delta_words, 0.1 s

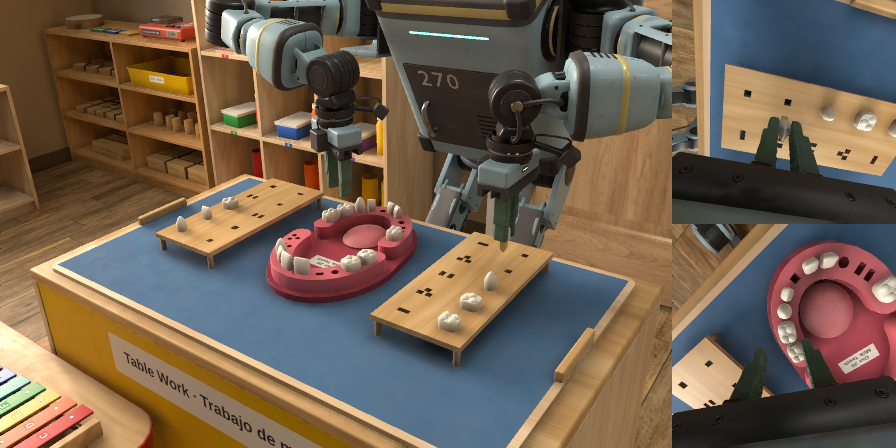R -16 479 1167, 1 100 1, 44 1 -90, 41. L 240 474 944, 0 100 0, -62 0 -79, 14. Base. Camera 586, -2 43 90, 100 5 0

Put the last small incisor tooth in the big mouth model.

R left 36 up 4 away 10 cw 11 L left 29 up 13 away 37 ccw 2 close 6 B500500500
